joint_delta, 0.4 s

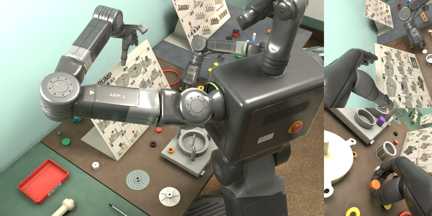R joints 59 14 -74 56 98 -80 -95, 449 -35 847, 0 0 -100, -62 78 0, 16, tips 14 30 124, 24 62 126, 7 61 125, -10 40 64, -21 39 58. L joints 126 71 -111 116 103 -59 5, 418 253 1183, 0 0 -100, -77 64 -1, 96, tips 15 12 123, 21 -106 124, 4 -106 125, -13 -107 122, -28 -104 102. Torso joints 391. Base. Camera -524 547 1927, 63 -28 -72, -40 -92 1

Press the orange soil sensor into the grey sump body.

R513515509538503485529484t502517495i498489497m499494497r500500496l501501497 B500500500
